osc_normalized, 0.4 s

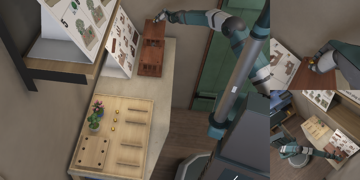R 515 683 1080, -12 75 -65, 99 14 -1, 4, tips 16 33 124, 16 61 125, 7 45 62. Base. Camera -757 280 2010, 58 25 -77, 39 -92 0

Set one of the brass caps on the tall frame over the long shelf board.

[0.029, 0.076, -0.014, -0.003, 0.007, 0.000, 1.00, 0.000, 0.000, 0.000, 0.000, 0.000, 0.000, 0.000, 0.000, 0.000, 0.000, 0.000, 0.000]
